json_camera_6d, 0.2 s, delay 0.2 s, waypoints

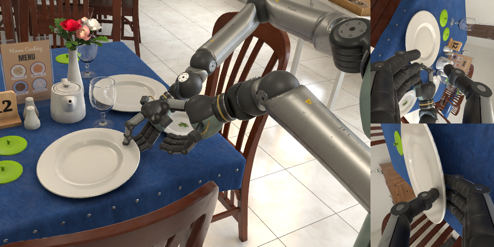R -162 49 1160, -74 67 -8, 41 54 73, 0, tips 0 3 140, 23 18 145, 0 19 145, -23 19 145. L -48 14 939, -81 29 51, -47 -84 -27, 38, tips 0 28 145, 23 -27 146, 0 -27 146, -23 -27 146. Camera 731, 9 -84 -53
{"right": {"position": [-0.162, 0.049, 1.160], "rotation": [-0.534, -0.506, 0.677, 0.414, 0.542, 0.732], "gripper": 0.000, "thumb": [0.000, 0.003, 0.140], "index": [0.023, 0.018, 0.145], "middle": [0.000, 0.019, 0.145], "ring": [-0.023, 0.019, 0.145]}, "left": {"position": [-0.048, 0.014, 0.939], "rotation": [-0.350, 0.464, -0.814, -0.472, -0.838, -0.275], "gripper": 0.038, "thumb": [0.000, 0.028, 0.145], "index": [0.023, -0.027, 0.146], "middle": [0.000, -0.027, 0.146], "ring": [-0.023, -0.027, 0.146]}}

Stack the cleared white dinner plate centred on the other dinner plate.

{"right": {"position": [-0.162, 0.027, 1.145], "rotation": [-0.529, -0.510, 0.678, 0.199, 0.702, 0.684], "gripper": 0.000, "thumb": [0.000, 0.023, 0.126], "index": [0.023, 0.005, 0.140], "middle": [0.000, 0.004, 0.140], "ring": [-0.023, 0.004, 0.140]}, "left": {"position": [-0.048, 0.015, 0.939], "rotation": [-0.350, 0.467, -0.812, -0.463, -0.840, -0.283], "gripper": 0.038, "thumb": [0.000, 0.028, 0.145], "index": [0.023, -0.028, 0.146], "middle": [0.000, -0.027, 0.146], "ring": [-0.023, -0.028, 0.146]}}
